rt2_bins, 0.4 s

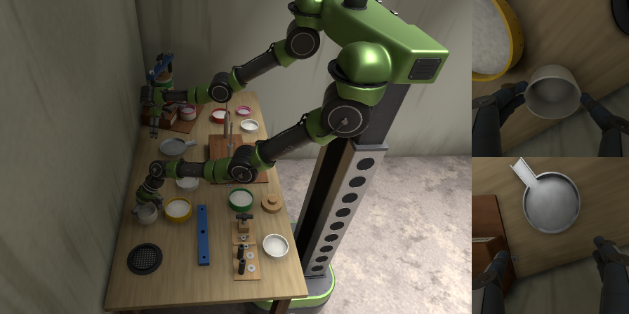R 663 -445 130, 0 0 -100, 27 96 0, 126, tips 0 -75 146, 12 74 147, -12 74 147. L 683 21 50, 11 -14 -98, 77 64 0, 80, tips 0 54 146, 12 -41 146, -12 -45 147. Base. Camera 459 873 1135, -11 -73 -68, -99 10 6

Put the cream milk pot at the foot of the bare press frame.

0 128 128 128 128 128 128 0 128 128 128 128 128 128 128 128 128 116 136 176 128 128 131 123 128 127 128 128 128 128 128 129 128 128 128 128
